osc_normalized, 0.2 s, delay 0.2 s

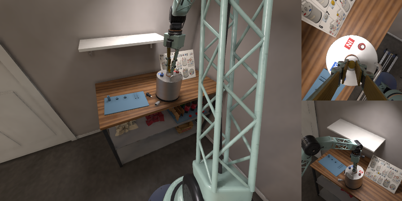R 758 -307 263, 0 0 -100, -94 -34 0, 25. Camera 57 176 658, 69 -31 -66, -41 -91 0

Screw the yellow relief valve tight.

[0.000, 0.000, 0.000, -0.001, 0.000, -0.495, 0.77]
